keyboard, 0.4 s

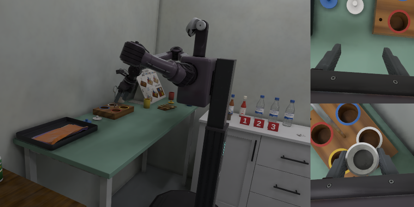R -219 369 1615, -46 84 -28, -52 1 86, 54. L -182 336 1338, -39 90 18, 41 0 91, 78. Base. Camera 489, 2 25 97, 100 -8 0

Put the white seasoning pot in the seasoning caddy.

R> a43 f9 s10 q7 x3
